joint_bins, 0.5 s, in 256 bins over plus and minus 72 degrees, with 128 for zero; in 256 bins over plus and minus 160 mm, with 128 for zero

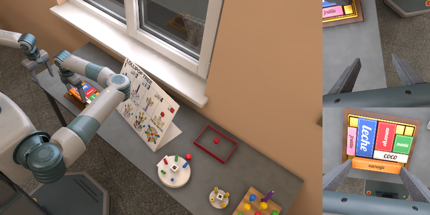R joints 83 -8 -91 94 -97 91 -77, 451 193 75, 0 0 -100, -1 -100 0, 118. L joints 112 78 -121 135 87 -81 -35, 400 400 98, 0 0 -100, -100 2 0, 79. Torso joints 652. Base. Camera 11 -771 1208, 47 38 -80, 64 -77 1

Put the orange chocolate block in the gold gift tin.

127 128 127 128 127 127 129 206 128 128 128 128 128 128 128 156 128 128 128 128
